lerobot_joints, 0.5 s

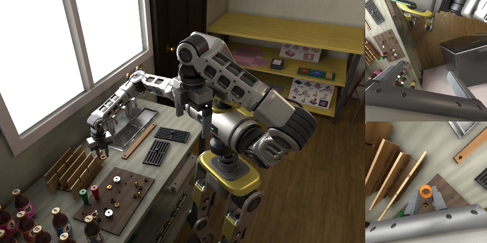R joints 55 77 -78 90 -98 68 105, 390 -463 119, 1 0 -100, -100 2 -1, 29. L joints 154 32 -99 89 -33 115 -114, 280 136 643, 0 0 -100, 0 100 0, 110. Torso joints 486. Base. Camera 665 661 1124, -45 -67 -59, -82 57 -1
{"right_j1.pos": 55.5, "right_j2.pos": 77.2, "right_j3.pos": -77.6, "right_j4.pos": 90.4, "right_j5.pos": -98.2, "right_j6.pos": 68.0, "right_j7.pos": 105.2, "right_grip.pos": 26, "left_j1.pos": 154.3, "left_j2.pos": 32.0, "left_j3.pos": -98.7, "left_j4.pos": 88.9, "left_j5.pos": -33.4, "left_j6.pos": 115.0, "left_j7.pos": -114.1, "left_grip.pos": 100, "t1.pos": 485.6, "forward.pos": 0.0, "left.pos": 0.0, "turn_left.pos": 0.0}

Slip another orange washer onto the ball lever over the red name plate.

{"right_j1.pos": 55.9, "right_j2.pos": 95.9, "right_j3.pos": -74.7, "right_j4.pos": 94.9, "right_j5.pos": -88.2, "right_j6.pos": 70.7, "right_j7.pos": 86.4, "right_grip.pos": 0, "left_j1.pos": 154.3, "left_j2.pos": 32.0, "left_j3.pos": -98.7, "left_j4.pos": 88.9, "left_j5.pos": -33.5, "left_j6.pos": 115.0, "left_j7.pos": -114.1, "left_grip.pos": 100, "t1.pos": 485.6, "forward.pos": 0.0, "left.pos": 0.0, "turn_left.pos": 0.0}
